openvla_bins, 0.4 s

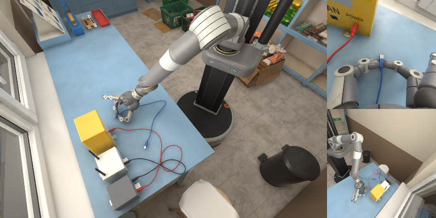R -265 34 923, -68 60 43, -57 -79 20, 9, tips 0 -18 158, 30 124 157, 0 14 160, -30 125 157. Camera 1561, 0 -55 -84

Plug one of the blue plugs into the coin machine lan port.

125 124 130 128 128 128 15 128 128 128 128 128 128 128 129 128 128 128 128
